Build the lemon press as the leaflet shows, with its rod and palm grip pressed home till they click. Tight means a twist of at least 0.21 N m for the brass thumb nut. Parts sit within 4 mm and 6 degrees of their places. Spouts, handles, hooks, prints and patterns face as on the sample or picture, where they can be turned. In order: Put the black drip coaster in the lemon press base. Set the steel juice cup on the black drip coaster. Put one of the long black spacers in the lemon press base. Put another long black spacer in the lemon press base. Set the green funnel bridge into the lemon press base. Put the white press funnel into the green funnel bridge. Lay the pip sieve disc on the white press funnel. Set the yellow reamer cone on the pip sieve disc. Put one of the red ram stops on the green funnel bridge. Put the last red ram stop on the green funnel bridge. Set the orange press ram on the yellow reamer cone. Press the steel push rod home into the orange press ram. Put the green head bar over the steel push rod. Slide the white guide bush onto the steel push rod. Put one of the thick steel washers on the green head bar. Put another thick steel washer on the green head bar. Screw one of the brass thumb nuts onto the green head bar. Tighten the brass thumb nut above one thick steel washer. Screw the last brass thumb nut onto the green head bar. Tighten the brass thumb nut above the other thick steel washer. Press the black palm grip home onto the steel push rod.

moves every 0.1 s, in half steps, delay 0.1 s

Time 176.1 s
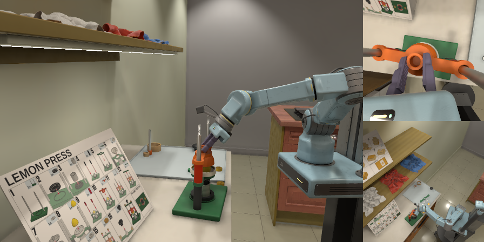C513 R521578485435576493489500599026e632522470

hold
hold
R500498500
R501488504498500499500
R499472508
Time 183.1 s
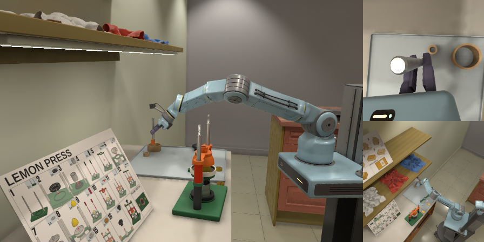C513 R466592589429570493490500600011e558533541

R544440418501494498500e549438434
R545442416499494497500e553440440
R544440418498494499500e556442445
R544442418500492500500e561444449
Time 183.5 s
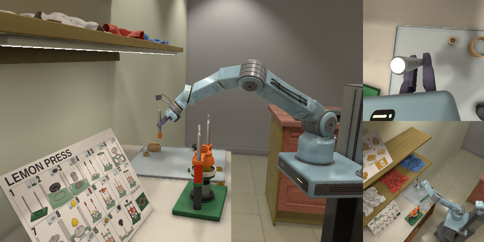C513 R476579571430570490486500599011e569519526

R544442418500492500500e565448450
R545440416500494500500e568450453
R545438416500494500500
R544440418500494500500
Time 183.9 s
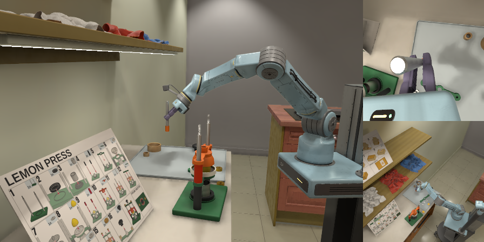C513 R486566553430570486481500598011e583507515

R544442418501494498500
R544442418501494498500
R545446416500494500500e573472465
R545452414500494500500e571478464
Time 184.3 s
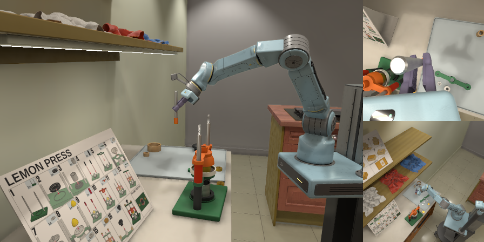C513 R496553534431571483476500597011e599497508

R546464410500492500500e570482466
R549474409500492500500
R550488405500492500500
R551500403500492500500
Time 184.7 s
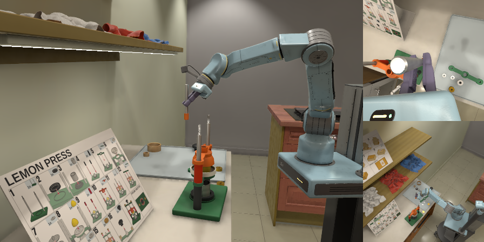C513 R506545514432570479471500596011e615493500

R550514405500494500500
R550524407500494500500
R550528405500492500500
R550528407500492500500e552524458
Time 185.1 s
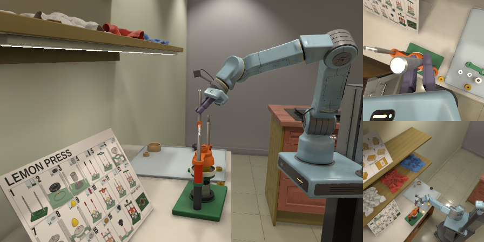C513 R518549493433570476465500594011e629494492

R542530417500494500500
R529532425500494500500
R506528456
R486522485
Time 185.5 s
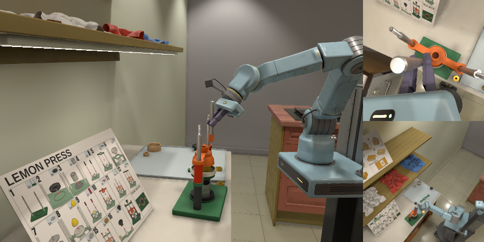C513 R525556475434570472461500592011e638500484

R485514499
hold
hold
R500498500
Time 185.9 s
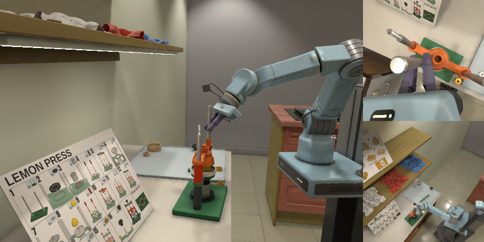C513 R523558475434570472461500592011e636502482

hold
R499500504
R498500508
R494500511
R494502511
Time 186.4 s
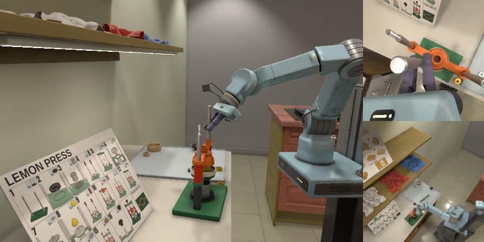C513 R523558475434570472461500592011e635502482

R494502511
R495500509
R497500510
R497502510
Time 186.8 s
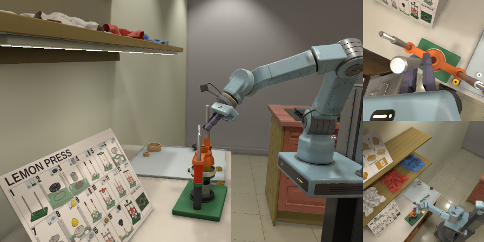C513 R522559478435570472461500592010e634502483

R494502511
R494500511497500501500
R494500511
R494500511
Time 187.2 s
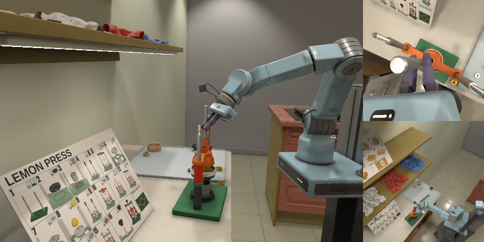C513 R520559480434570472461500592010e632501484

R495502509
R498506506
R499508502
R500510500
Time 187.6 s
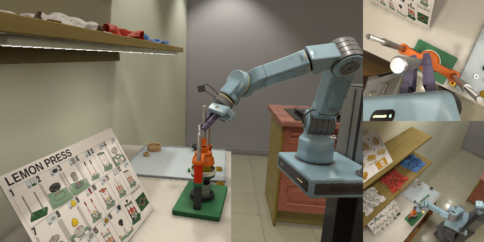C513 R519560482434570472461501592010e631501485

R500512500
R502512501
R500510500
R500510500
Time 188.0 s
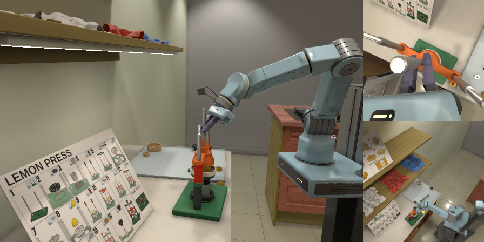C513 R520562482434570471461501592011e630501484

R499510502
R499512502
R500512500
R501510498
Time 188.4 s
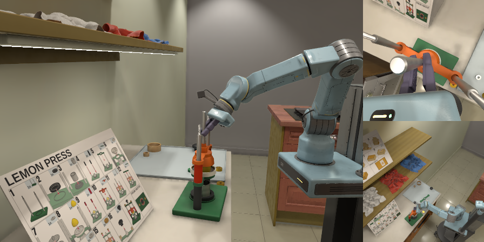C513 R519565482434570472461501592011e629503484

R500510500
R500514500
R500498500
hold
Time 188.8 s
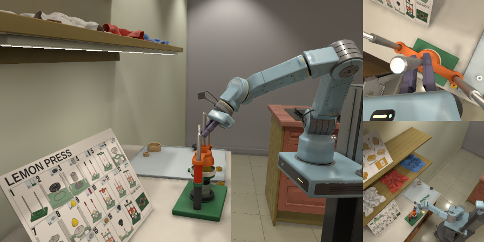C513 R520565482434569471461501592011e629503483

R499496497
hold
hold
R500498500
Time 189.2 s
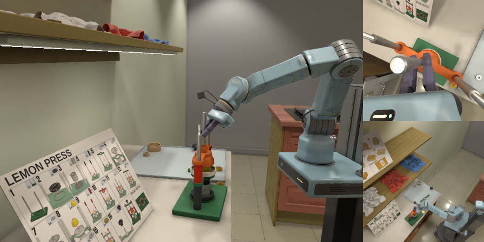C513 R519565482434570472461500592010e629503484

hold
R500504500
R500510500
R500512500
R500516500
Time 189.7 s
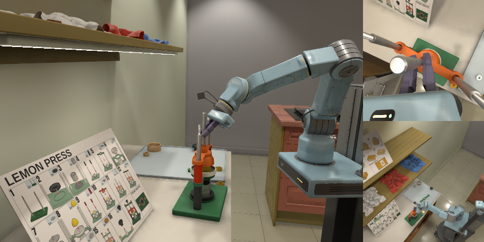C513 R519565482434570471461501592010e629503483

R500520500
R501522498
hold
hold
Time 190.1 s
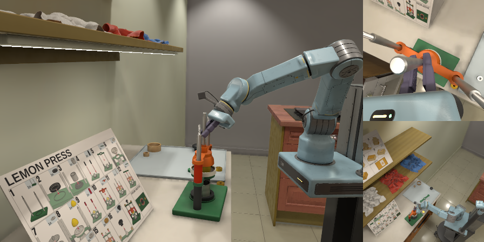C513 R520565482433568471461501592011e629503483

R499528497
R499534497
R499538497
R499540497
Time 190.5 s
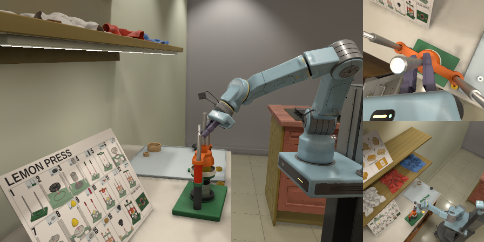C513 R520566482433568470461501592011e629503483

R498540499
hold
hold
R498528499
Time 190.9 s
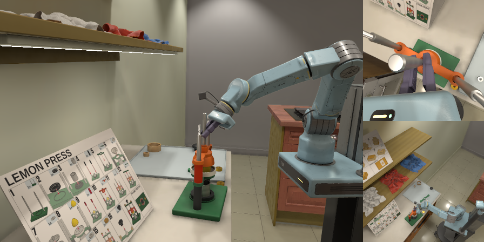C513 R520566482432568471461501592011e629503483

R498516499
R498504499
R500494500
R500492500
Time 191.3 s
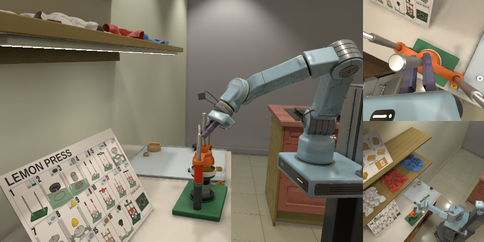C513 R519566482434569471461501592011e629503484

hold
hold
hold
hold
R502500501
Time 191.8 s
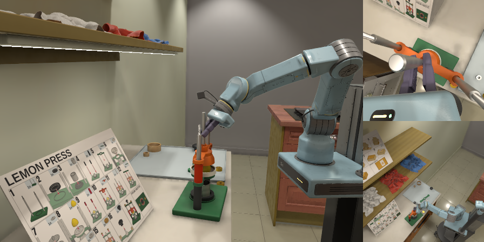C513 R519565482434570472461501592011e629502484

R502502501
R502502501
hold
hold
R500500500500500500510
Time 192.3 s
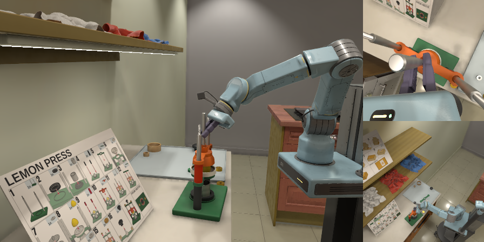C513 R519566482434570472461501592011e629502484

R500500500500500500509
hold
hold
R507498504
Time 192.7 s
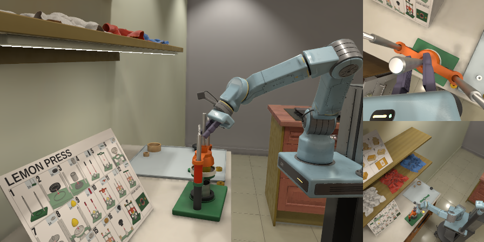C513 R519565482434570472461501592020e629502484

R515494511
R530490518
R545486523500498500500e539472517
R559494532503492499500e539466523
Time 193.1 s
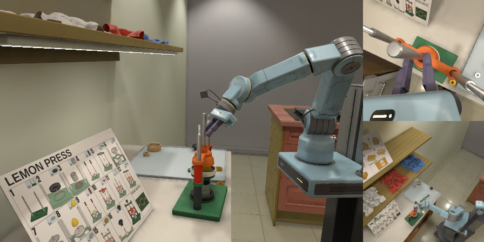C513 R523564484434570471461501592020e632499486

R568518543505480497500e527462534
R564540555506470496500
R553552568508464496500
R532554576508464496500e438484536
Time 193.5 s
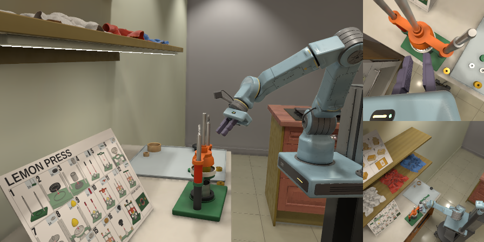C513 R537567493440571465449499586020e637492493

R503552575508466496500e412500530
R483550577508466496500e397508538
R472544579506468496500
R466542577506470496500
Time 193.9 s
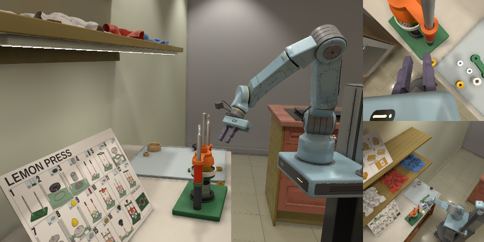C513 R539579510452575455428496569020e620490501

R460544575506470496500
R457544579506470496500
R458544583508470496500
R458546583508468496500
